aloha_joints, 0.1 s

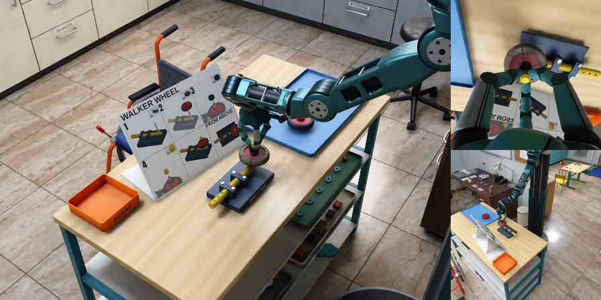R joints 7 41 47 -37 -105 -69, 549 -124 140, 0 0 -100, 55 84 -1, 13, tips 0 -16 152, 12 7 152, -13 8 152. Torso joints 812. Base. Camera 136 1105 1201, 29 -71 -64, -93 -37 -2
[0.126, 0.721, 0.822, -0.647, -1.835, -1.201, 0.09, 0.000, -0.016, 0.152, 0.012, 0.007, 0.152, -0.013, 0.008, 0.152, 0.812, 0.000, 0.000, 0.000]

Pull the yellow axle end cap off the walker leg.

[0.127, 0.713, 0.853, -0.652, -1.849, -1.214, 0.12, 0.000, 0.009, 0.136, -0.018, -0.010, 0.128, 0.019, -0.011, 0.126, 0.812, 0.000, 0.000, 0.000]
